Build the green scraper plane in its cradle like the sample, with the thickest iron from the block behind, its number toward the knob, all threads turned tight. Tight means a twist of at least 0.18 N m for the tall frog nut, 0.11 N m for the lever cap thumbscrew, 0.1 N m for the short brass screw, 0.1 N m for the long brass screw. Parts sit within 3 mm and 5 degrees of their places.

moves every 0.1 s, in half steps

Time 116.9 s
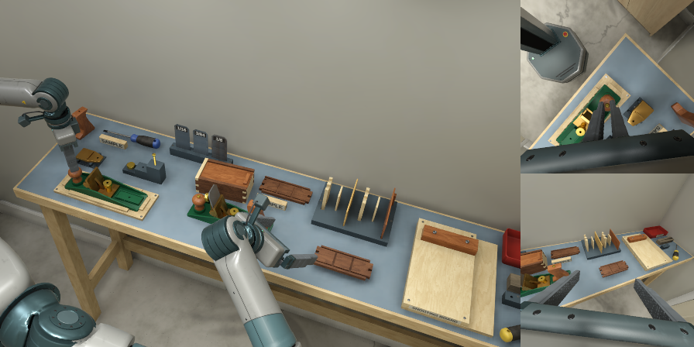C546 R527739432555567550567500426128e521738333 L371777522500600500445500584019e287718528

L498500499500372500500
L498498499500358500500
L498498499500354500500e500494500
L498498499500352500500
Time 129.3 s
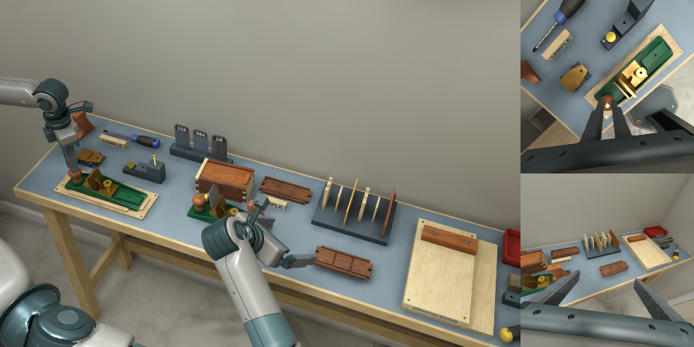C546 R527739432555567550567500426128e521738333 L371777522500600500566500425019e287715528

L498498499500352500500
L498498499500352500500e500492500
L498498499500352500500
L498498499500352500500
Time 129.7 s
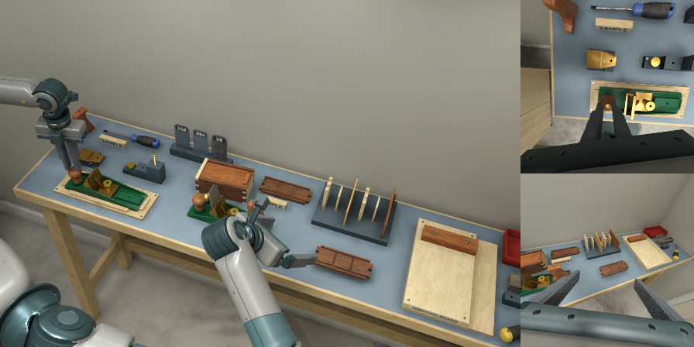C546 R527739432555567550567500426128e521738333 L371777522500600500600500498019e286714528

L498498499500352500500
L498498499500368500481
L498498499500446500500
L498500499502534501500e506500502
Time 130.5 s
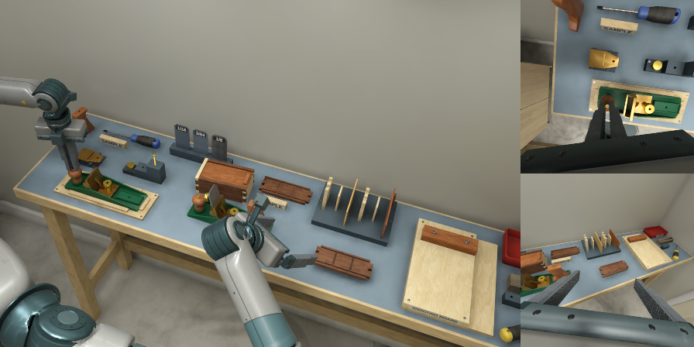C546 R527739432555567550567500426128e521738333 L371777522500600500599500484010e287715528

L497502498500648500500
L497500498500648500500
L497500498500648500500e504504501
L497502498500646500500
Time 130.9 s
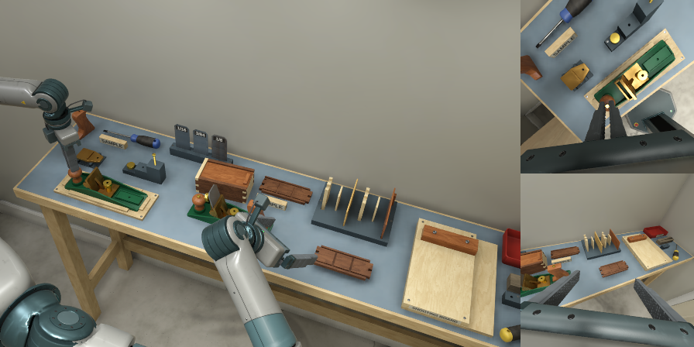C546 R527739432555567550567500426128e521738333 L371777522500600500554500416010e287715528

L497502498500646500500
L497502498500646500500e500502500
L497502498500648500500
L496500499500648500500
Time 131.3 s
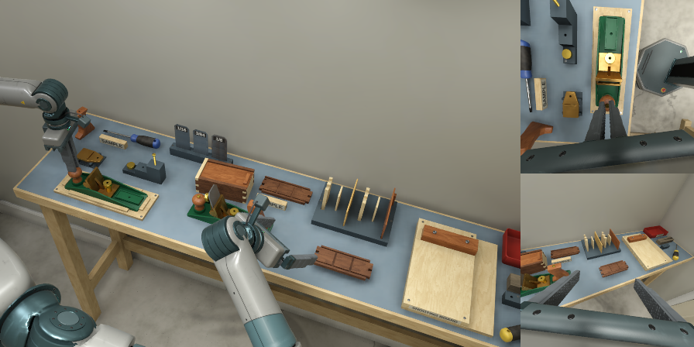C546 R527739432555567550567500426128e521738333 L371777521501600500485500401010e286715528

L497500500502648501500
L497500500502648501500e506504502
L497502500502648501500
L497502500502648501500
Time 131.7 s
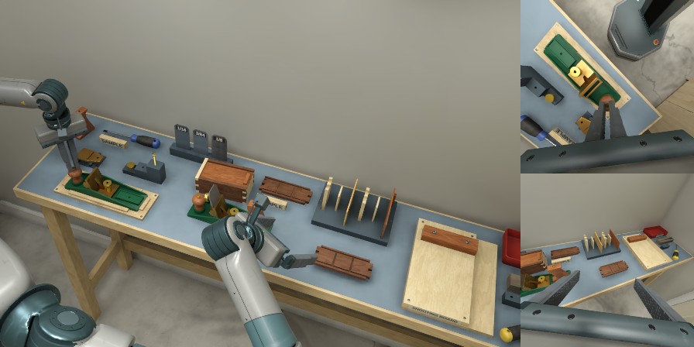C546 R527739432555567550567500426128e521738333 L371777521500600500412500453010e286716528

L497500500500646500500e504502501
L497500500500646500500
L497500500500646500500
L497500500502648501500
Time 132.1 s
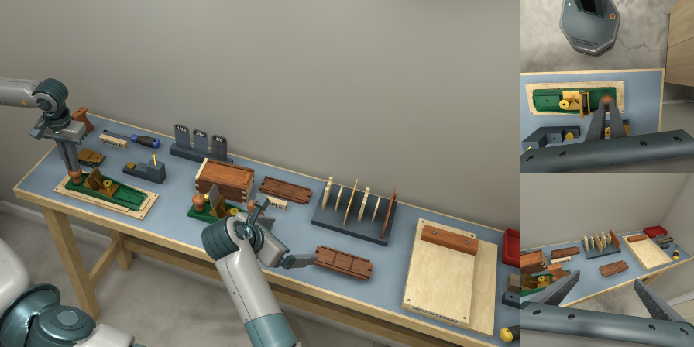C546 R527739432555567550567500426128e521738333 L371778521500600499406500533010e286717528

L497500500503648500500e507502501
L497500500503640500500
L498500499500602500500
hold
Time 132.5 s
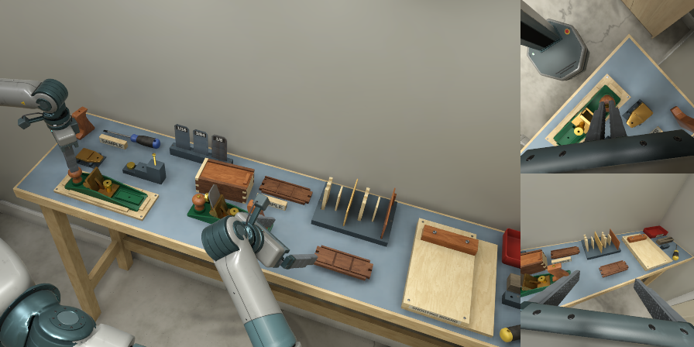C546 R527739432555567550567500426128e521738333 L371778521500600500450500587010e286717528

L498500499500522500500
hold
hold
hold
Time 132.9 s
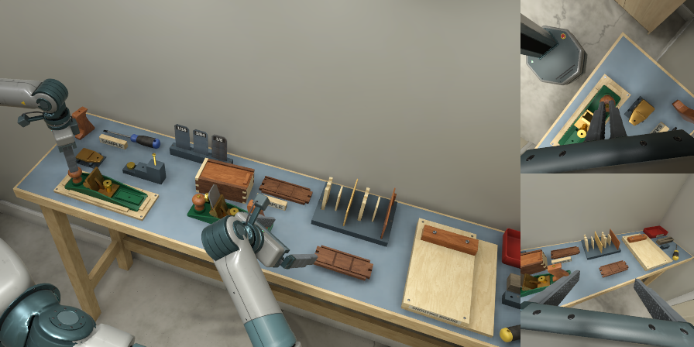C546 R527739432555567550567500426128e521738333 L371778521500600500455500589010e287718528

L498500499500454500510
L498500499500408500500
L498498499500372500500e504496501
L498498499500358500500
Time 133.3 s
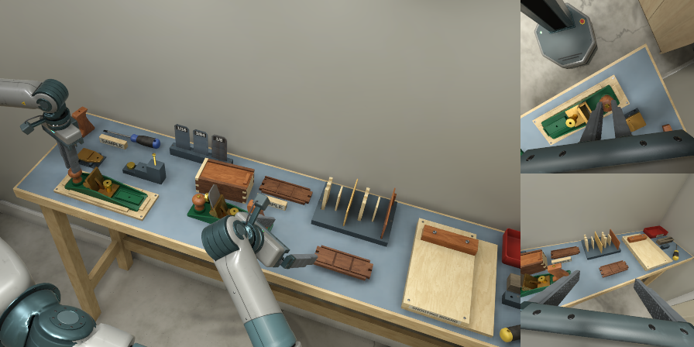C546 R527739432555567550567500426128e521738333 L371778521500600500418500558020e287718528

L498496499500354500500
L498498499500352500500e500492500
L498498499500352500500
L498498499500352500500
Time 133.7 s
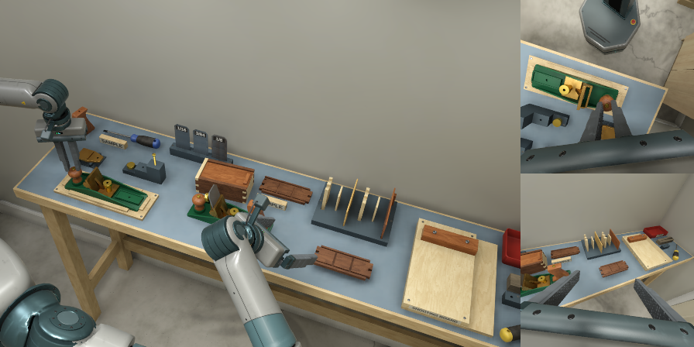C546 R527739432555567550567500426128e521738333 L371778522500600500402500479020e287716528

L498498499500352500500
L498500499500354500500e497496500
L498500499500354500500
L498498499501352498500
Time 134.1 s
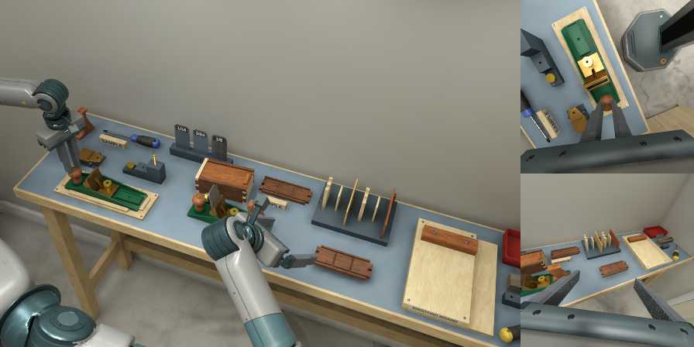C546 R527739432555567550567500426128e521739333 L371778521500600500441500419020e287716528

L498498499501352498500
L498498499501352498500e500496500
L498498499500354500500
L498498499500354500500
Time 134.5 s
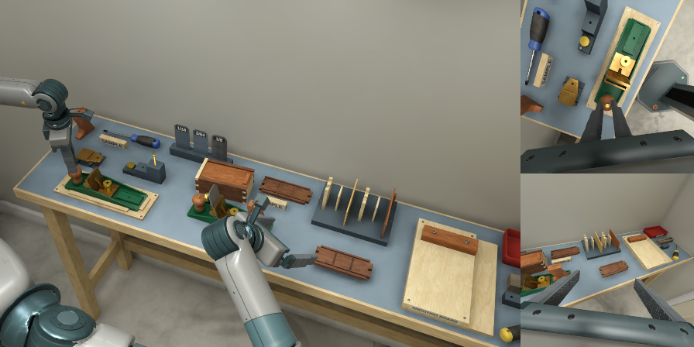C546 R527739432555567550567500426128e521738333 L371778522500600500530500404020e286715528

L498498499500352500500
L498498499500352500500e500492500
L498498499500352500500
L498498499500352500500
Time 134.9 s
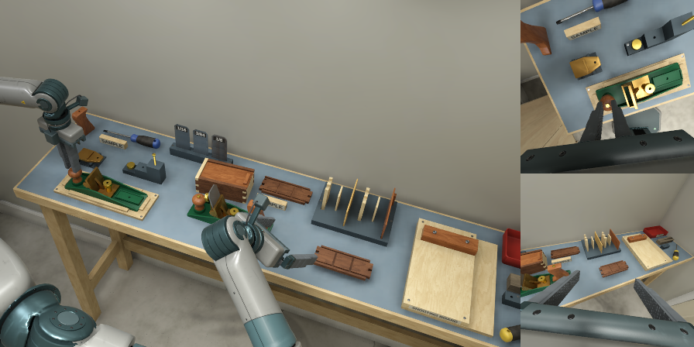C546 R527739432555567550567500426128e521739333 L371778522500600500591500458020e286715528

L500498497500352500500
L500498497500352500500
L498498499500354500500e504494501
L498500499500368500480
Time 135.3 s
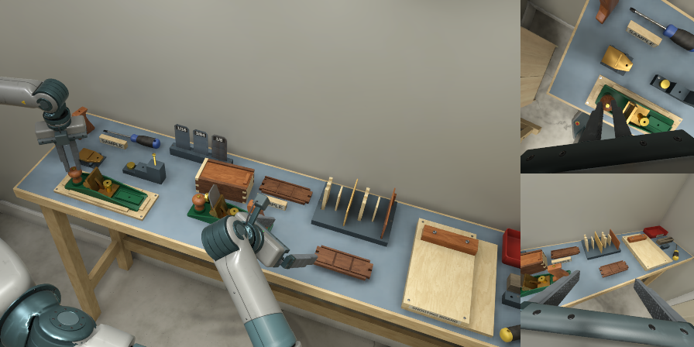C546 R527739432555567550567500426128e521739333 L371778521500600500593500538017e287714528

L498498499501446498500
L498500499501534498500
L498500499500604500500
L498500499500634500500e504502501
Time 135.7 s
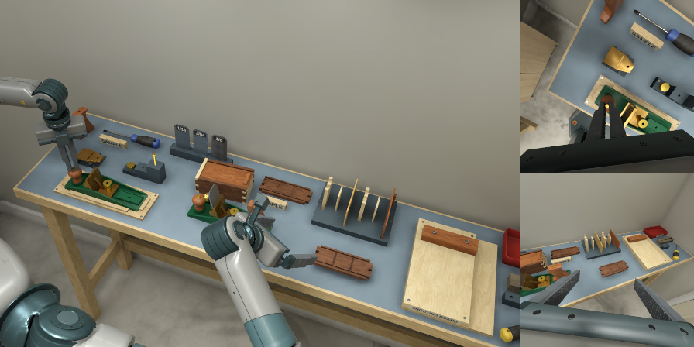C546 R527739432555567550567500426128e521738333 L371778522500600500597500524009e286714528

L498500499500644500500
L498502499500646500500
L498502499500646500500
L498500499500646500500e502502501
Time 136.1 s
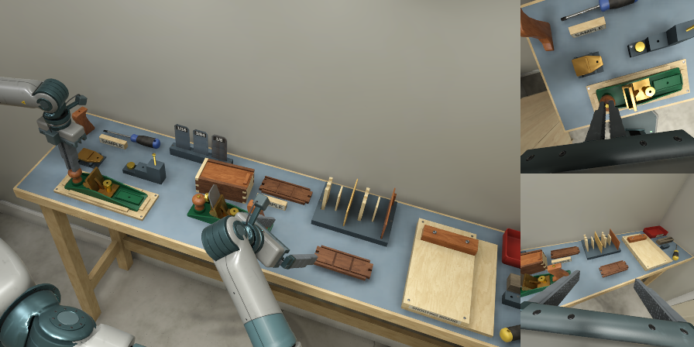C546 R527739432555567550567500426128e521738333 L371778522500600500584500445009e287715528

L498500499500648500500
L498502499500648500500
L498502499500648500500
L498502499500648500500e502504501
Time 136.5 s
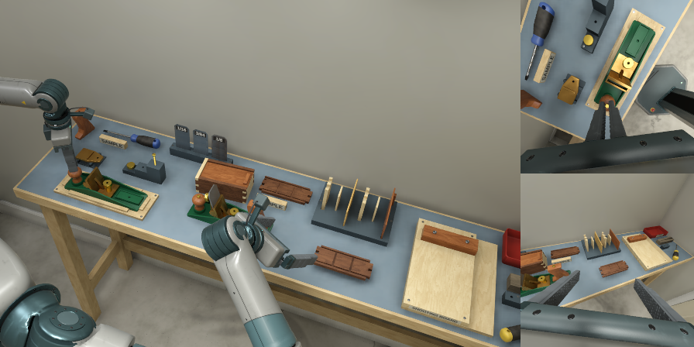C546 R527739432555567550567500426128e521738333 L371778521500600500516500401009e287715528

L498502499500648500500
L498500499500648500500
L497500500500646500500
L497500500500646500500e497504500
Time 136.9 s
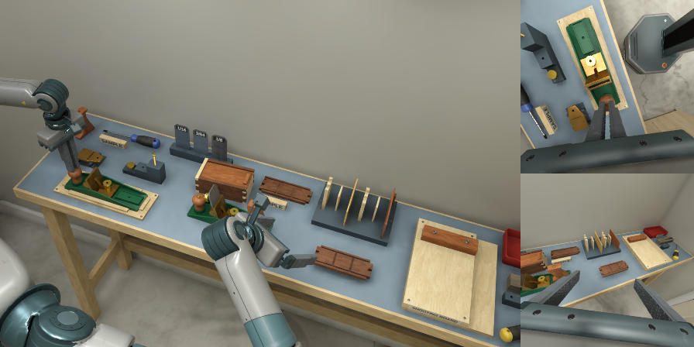C546 R527739432555567550567500426128e521738333 L371778521500600500438500421009e287716528

L497500500500646500500
L497500500500648500500
L497500500500648500500e504502501
L497500500500648500500
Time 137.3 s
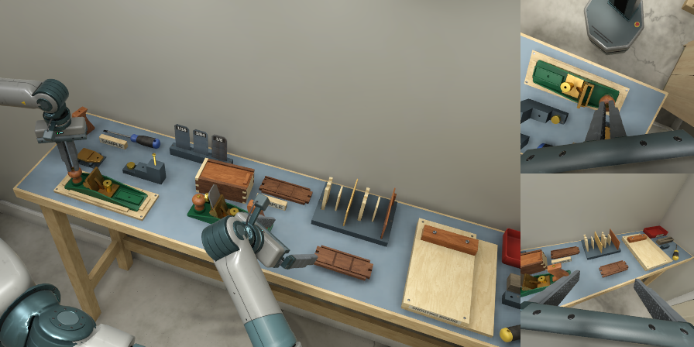C546 R527739432555567550567500426128e521738333 L371778521500600500400500493009e287717528

L498500499501648498500
L498500499501648498500
L498500499501648498500e500504500
L498500499500640500500
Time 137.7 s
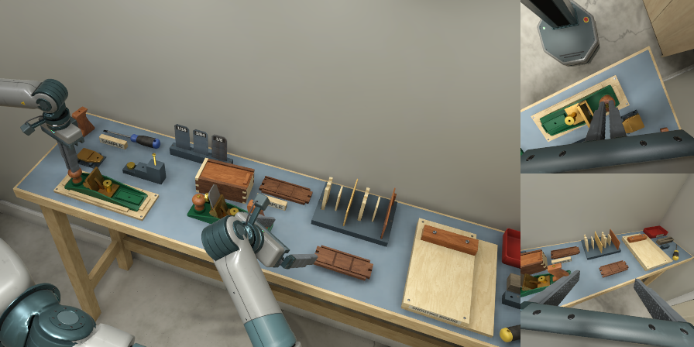C546 R527739432555567550567500426128e521738333 L371778521500600500421500561009e286718528

L498500499500600500500
L498500499500556500500
hold
hold
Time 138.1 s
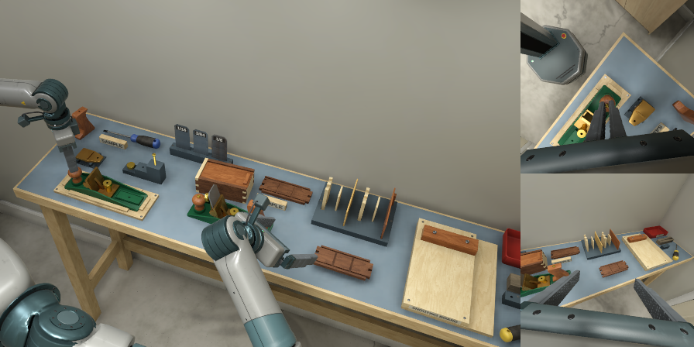C546 R527739432555567550567500426128e521738333 L371778521500600500454500589009e287718528

hold
hold
L498500499500456500510
L497500500500414500500e503494500
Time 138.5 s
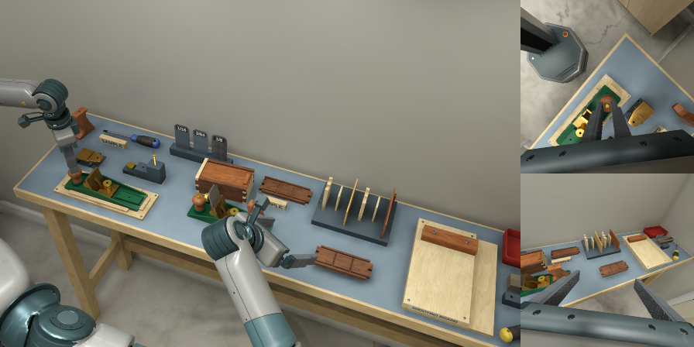C546 R527739432555567550567500426128e521738333 L371778521500600500445500584019e287718528

L497498500500378500500
L498496499500366500500
L498498499500362500500
L498498499500362500500
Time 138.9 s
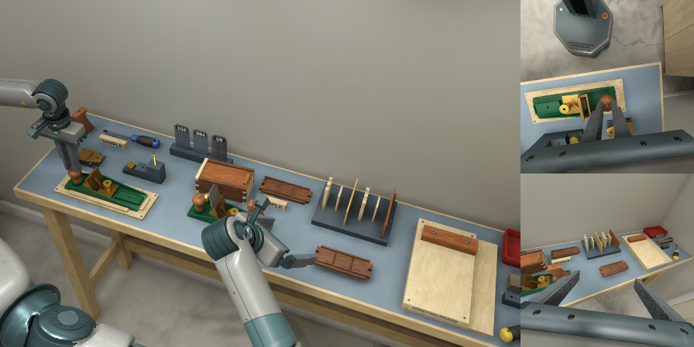C546 R527739432555567550567500426128e521738333 L371778522500600500403500525019e286717528

L498498499500362500500e507494501
L498498499500362500500
L498498499500362500500
L498498499500362500500
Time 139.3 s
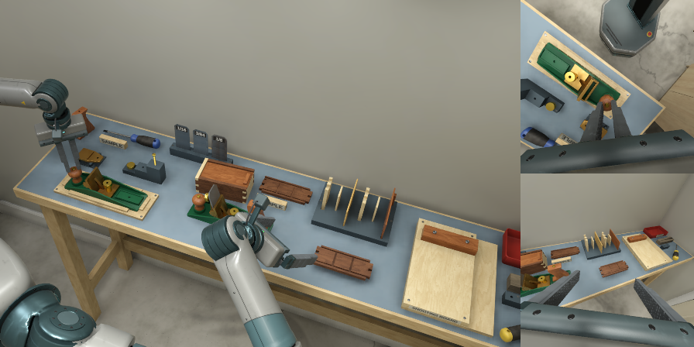C546 R527739432555567550567500426128e521738333 L371778522500600500409500458019e287716528

L498500499500362500500e504496501
L498500499500360500500
L498498499500360500500
L498498499500360500500
